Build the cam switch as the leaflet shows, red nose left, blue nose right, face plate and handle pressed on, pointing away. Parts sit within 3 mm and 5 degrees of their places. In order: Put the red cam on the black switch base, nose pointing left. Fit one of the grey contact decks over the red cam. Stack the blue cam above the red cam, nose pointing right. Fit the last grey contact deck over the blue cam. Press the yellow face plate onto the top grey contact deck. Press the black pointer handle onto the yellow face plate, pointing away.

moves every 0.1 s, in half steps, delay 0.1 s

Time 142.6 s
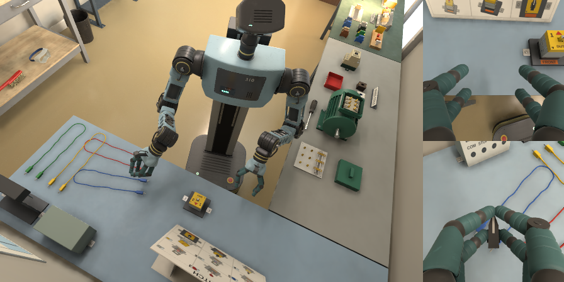C558 R452744356443571459441499581000t519496630i519508631m481513631r481487631e476741445 L564744343469574440411500545064t519540631i519460631m481460631r481539631e630741422

R638490451498464499500e536502462
R635492452498464499500e536500460
R635494452500464500500e539498457
R635496452500464500500e541496458
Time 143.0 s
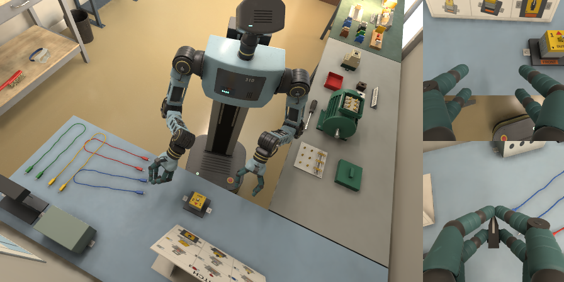C558 R473742347451571449427500569000t519495631i519508631m481513631r481487631e481741438 L564744343469574440411500545064t519540631i519460631m481460631r481539631e630741421

R635498452500466500500i500497499e542494456
R630500455499466497500e543492458
R625502457499468497500e542492462
R610506462499474497500e540492466
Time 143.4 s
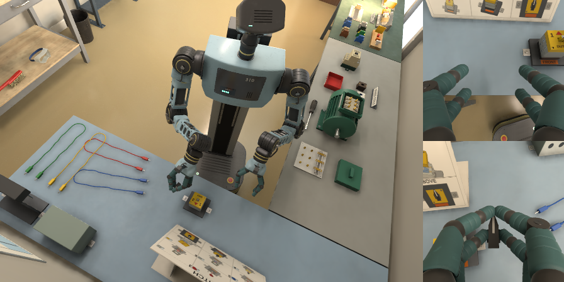C558 R494742339461571441416499554000t519496631i519509631m481513631r481487631e488740432 L564744343469574440411500545064t519540631i519460631m481460631r481539631e630741422

R597508468498480499500e539490470
R576514475e532492478
R556520482
R534524489
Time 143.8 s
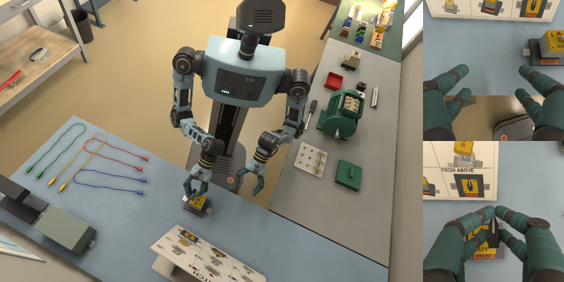C558 R509744334467570437411500546000t519496631i519509631m481513631r481487631e493738428 L564744343469574440411500545064t519540631i519460631m481460631r481539631e630740422

R516522497
R506516500501498498500
Rt500502499
hold
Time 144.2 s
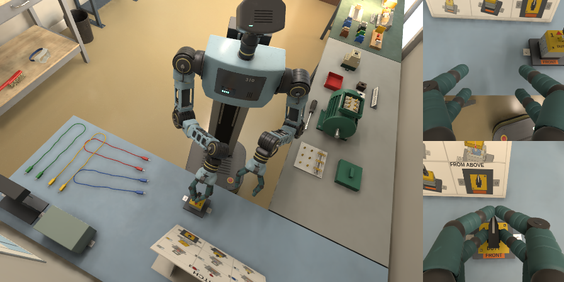C558 R512747333468571437411500545000t519496631i519509631m481513631r481487631e494739428 L564744343469574440411500545064t519540631i519460631m481460631r481539631e630740422

hold
hold
R499504504492500504500
R500508504487500506500
